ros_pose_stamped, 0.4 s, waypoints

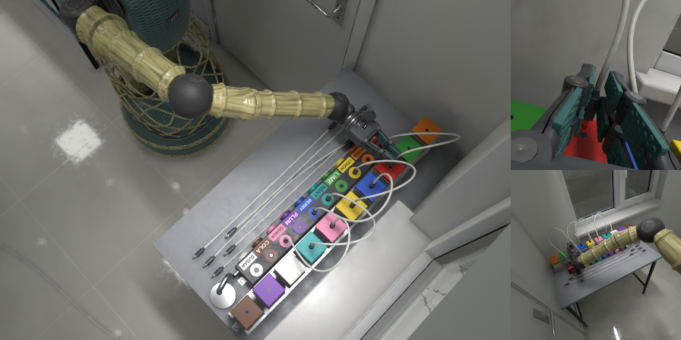R 1050 81 212, 100 -6 -2, -6 -100 0, 14. Base. Camera 1115 -548 1630, -23 22 -95, 74 67 -2
pose: {position: {x: 1.0497, y: 0.0808, z: 0.2121}, orientation: {x: 0.713, y: -0.021, z: 0.700, w: 0.024}}
gripper: {position: 0.0142}
base: {forward: 0.0000, left: 0.0000, turn_left: 0.000}

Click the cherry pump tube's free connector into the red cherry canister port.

pose: {position: {x: 1.0498, y: 0.0801, z: 0.2099}, orientation: {x: 0.712, y: -0.023, z: 0.702, w: 0.023}}
gripper: {position: 0.0001}
